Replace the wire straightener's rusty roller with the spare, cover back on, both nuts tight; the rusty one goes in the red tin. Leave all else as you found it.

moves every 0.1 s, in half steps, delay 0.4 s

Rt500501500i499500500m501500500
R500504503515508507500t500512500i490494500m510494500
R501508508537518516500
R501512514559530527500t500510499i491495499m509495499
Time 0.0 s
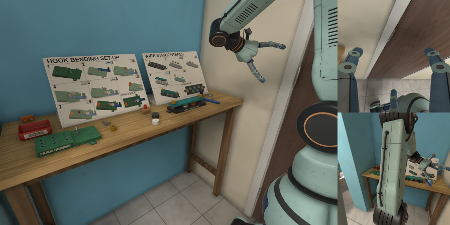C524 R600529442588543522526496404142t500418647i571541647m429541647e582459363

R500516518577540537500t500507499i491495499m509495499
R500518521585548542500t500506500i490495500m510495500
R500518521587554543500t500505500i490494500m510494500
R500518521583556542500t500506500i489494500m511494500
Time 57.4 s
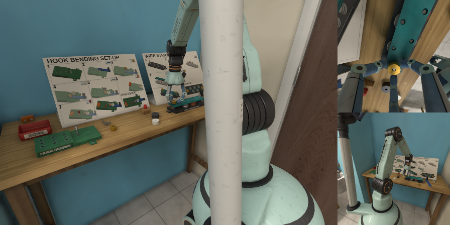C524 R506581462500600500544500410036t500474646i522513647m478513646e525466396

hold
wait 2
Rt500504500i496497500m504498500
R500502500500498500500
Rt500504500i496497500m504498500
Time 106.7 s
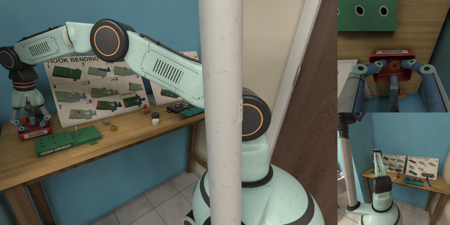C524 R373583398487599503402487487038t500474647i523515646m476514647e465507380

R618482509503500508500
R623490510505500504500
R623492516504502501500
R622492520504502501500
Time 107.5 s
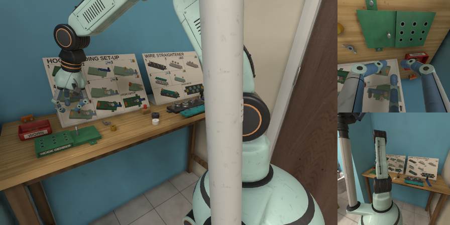C524 R415567403471595511405472486036t500474646i522513646m478513647e507466377

R618498559505506491500
R615500562505506491500
R613500565505506491500
R611498567506508490500
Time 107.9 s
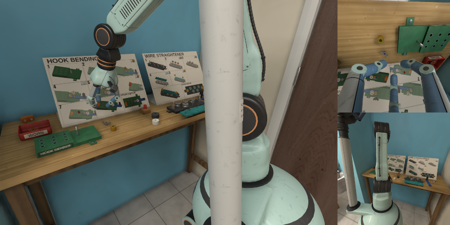C524 R438566411472595514404473487036t500474646i522513646m478513647e521460374

R612498569506508490500
R613500574505508491500
R609500575503508490500
R608500580505508488500
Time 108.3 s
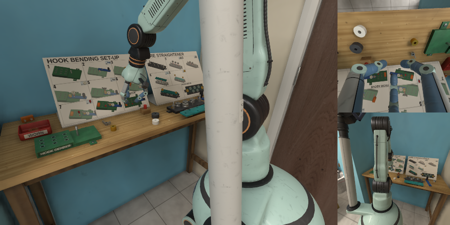C524 R464566425476595519403478490036t500474646i522513646m478513647e533457369

R604500581505510491500
R603500583505510491500
R602502587505510491500
R602502590505510491500
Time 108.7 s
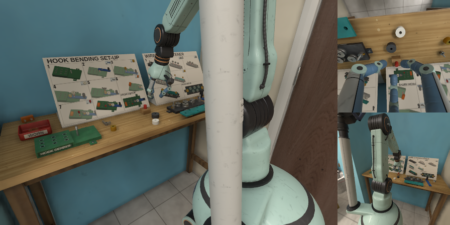C524 R491566443483596523401484495036t500474646i522513646m478513647e535456366

R599502590505510491500
R598502592504512493500
R595502592505512494500
R597502596507510492500
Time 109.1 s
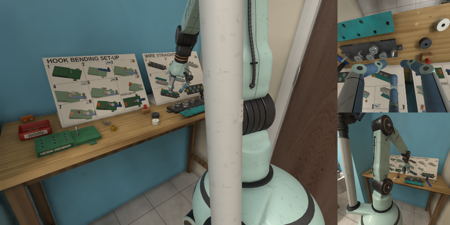C524 R512566462489596527401488502036t500474646i522513646m478513647e532458373

R594502594505510494500
R597502593505510494500
R591506591505510494500
R582510592505508494500
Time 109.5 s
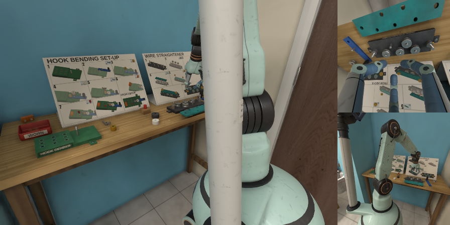C524 R533566482495595531401492509036t500474646i522513646m478513647e533461388

R571516590505506494500
R560522583504506495500
R551526578505504497500
R543528576505502497500
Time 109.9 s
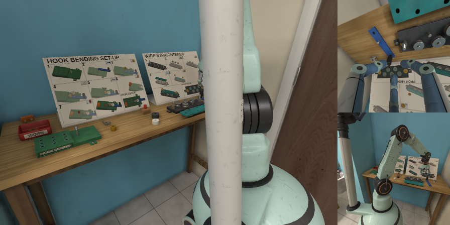C524 R552567501501594534401495516036t500474646i522513646m478513647e539468404

R535528570
R527524555
R518518537504500498500
R508508518
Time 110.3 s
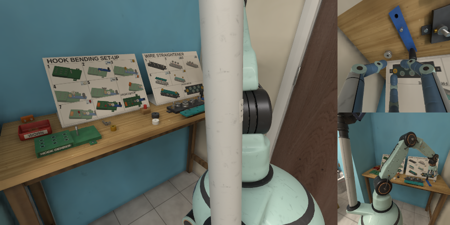C524 R564571519504593536402497518036t500474646i522513646m478513647e545478418

hold
R499500502500500500500
hold
hold
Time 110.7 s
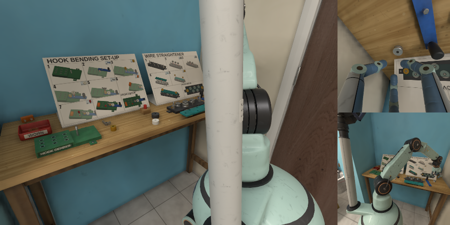C524 R568575527505593538402498518036t500474646i522513646m478513647e547483425

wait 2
R500508503492500501500t500495500i504502500m496502500
R500516503482500503500
R499522504475500505500
R499526504470500504500i502501500
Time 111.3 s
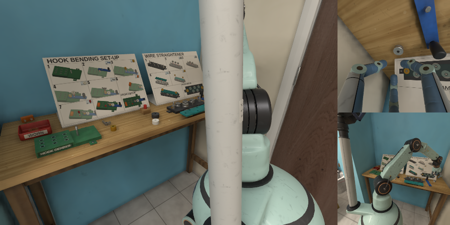C524 R568575527505592538402498518036t500474646i522513646m478513647e547484425

R499530504468500504500
R499532504469500505500
R500528503476500503500
R499522502483500501500
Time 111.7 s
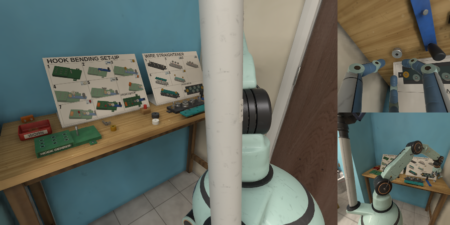C524 R568578527503597524402498518044t500469646i526515646m474515647e550493433

R500524500489500501500
R500528500
R500526500
R500520500
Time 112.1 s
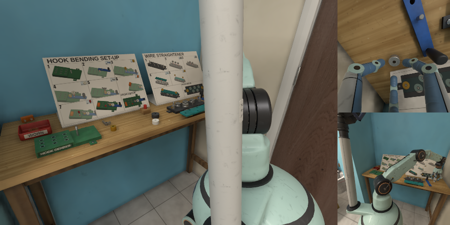C524 R567585528501600504402500518045t500469646i526515646m474515647e553508442

R500518500
R500514500
R500508500
R500504500
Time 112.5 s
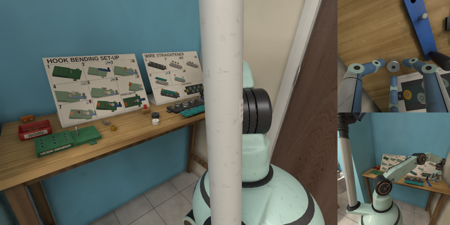C524 R567590527500600500402500518045t500469646i526515646m474515647e553511443

hold
hold
hold
Rt500504500i497498500m504498500
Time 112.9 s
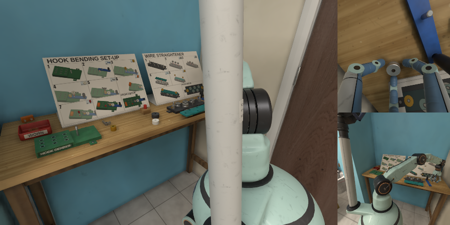C524 R567592527500600500402500518045t500469646i526515646m474515647e553512443

hold
Rt500504500m504498500
Rt500504500i497498500m504497500
Rt500504500i497498500m504497500
Rt500504500i497498500m504497500
Rt500504501i497498501m505498500
Rt500499500i497498501m501500500
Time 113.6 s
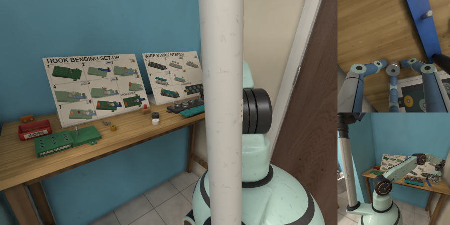C524 R567592527500600500402500518036t500474646i524514646m478512647e553512443

Ri496498501
Ri495497500m499500499
Ri495497500
Rt500502499i496498498m504497498
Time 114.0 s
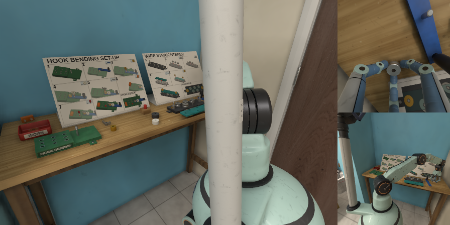C524 R567592528500600500402500518030t500478647i521512647m481511647e553512443

Rt500508497i491495495m511494495
R502504501500500500500t500512495i486492492m517491492
R500498500t500513495i484491492m517490492
R500488500
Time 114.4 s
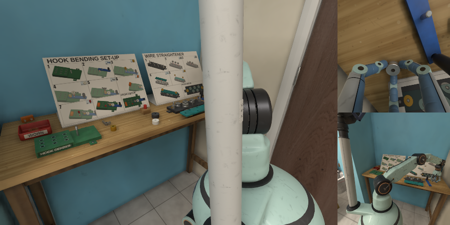C524 R567592527500600500402500518029t500476646i518510647m480511647e553512443

R500468500m516491492
R500448500
R498434499
R495430493503498500500
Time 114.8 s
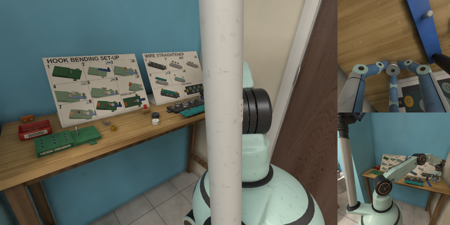C524 R567591527500600500402500518025t500478646i517509646m482510646e553512443

R484440479511496499500
R471456460523492498500
R460468442530490496500
R454478431532488496500
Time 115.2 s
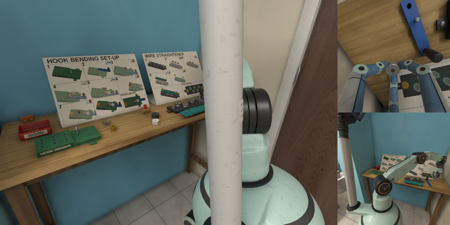C524 R567580527500600500402500518025t500478646i517509646m482510646e553509442

R449488424532486496500
R446494419524486497500
R445496416512486495500
R447502423497486497500
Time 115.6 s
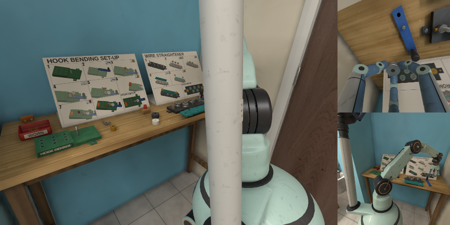C524 R559571516501597522401499511025t500478646i517509646m482510646e544481422

R451506431484488500500
R453510438476488498500
R456512441471488497500
R457514445469490500500
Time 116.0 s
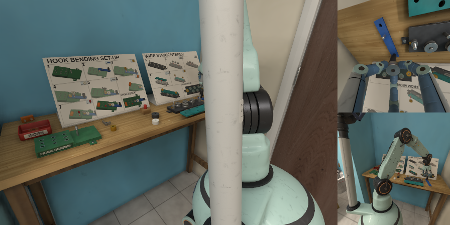C524 R549570501501594534400501501025t500478646i517509646m483510646e538470406

R462514452469490500500
R469512460474492499500
R478510470480494502500
R487504484489496501500
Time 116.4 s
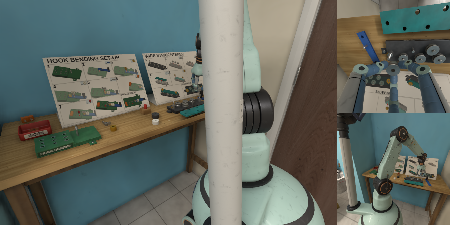C524 R538573485500599515400502491025t500478646i517509646m483510646e534467401

R497502495
R498500499497500500500
R500500500
Ri484493492m516489491
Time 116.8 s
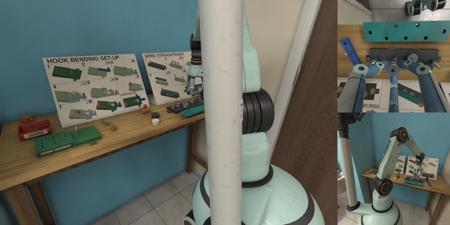C524 R533575478500600501401500486025t500478646i517509646m483510646e533468402

hold
hold
R500508500
R498518499502500501500
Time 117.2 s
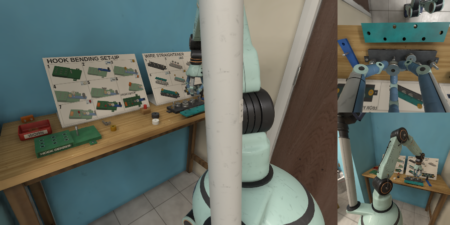C524 R533575478500600500401500486025t500478646i517510646m482510646e533468403

R498528499503500500500
R498534499503500500500
R498532499
R500528500
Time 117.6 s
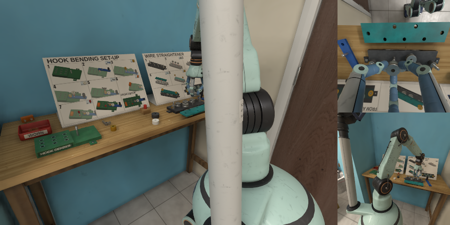C524 R532577478500600500401500486025t500478646i517510646m482510646e533469404

R500526500
R500524500
R500520500
R500516500
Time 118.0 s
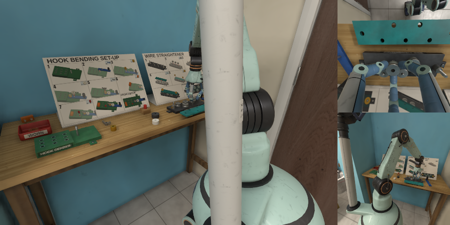C524 R532584477500600501401500486025t500478646i517510646m482510646e532470406

R501510498
Ri485492492m517491491
R500502500
hold
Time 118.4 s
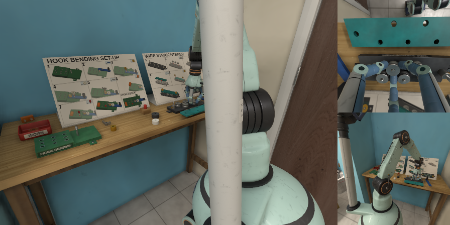C524 R532588477500600501401500486025t500478646i517510646m482510646e532472409

Ri486492493
hold
hold
Rt500506498i493496497m509495496
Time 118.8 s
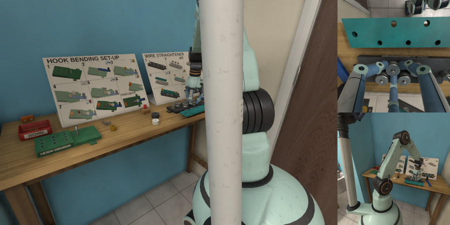C524 R532589477500600501401500486025t500478646i517510646m482510646e532472409

Rt500501500i499500500m500499500
Rt500498500i502501500m498501500
Rt500496500i503502500m497502500
Rt500489500i511506500m490506500
Rt500476500i525514500m478513499
Rt500470499i531518499m473516498
Rt500479499i529517498m482511499
Rt500496500i521513498m495503500
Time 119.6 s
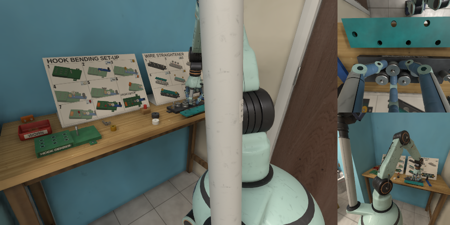C524 R532589477500600501401500486035t500472646i520512645m478513646e532472409

Rt500505501i513507499m502499501
Ri497498502
Ri489493503
Rt500502500i494497502m502499500
